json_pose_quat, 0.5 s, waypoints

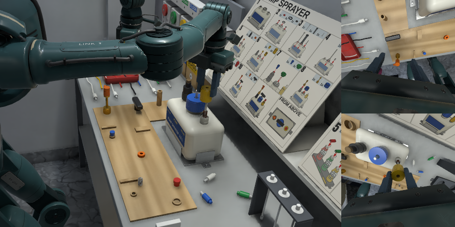R 569 -99 223, 0 -1 -100, 53 -85 1, 32. L 429 190 198, -1 1 -100, -45 -90 -1, 70. Base. Camera 119 -933 689, 33 80 -50, 94 -35 7
{"right": {"position": [0.569, -0.099, 0.223], "rotation": [0.003, 0.961, 0.277, -0.001], "gripper": 0.032}, "left": {"position": [0.429, 0.190, 0.198], "rotation": [0.007, -0.973, 0.229, 0.004], "gripper": 0.070}, "base": [0.000, 0.000, 0.000]}

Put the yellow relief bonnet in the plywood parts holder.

{"right": {"position": [0.480, -0.134, 0.165], "rotation": [0.003, 0.961, 0.277, -0.002], "gripper": 0.023}, "left": {"position": [0.507, 0.075, 0.228], "rotation": [0.008, -0.978, 0.209, 0.003]}}
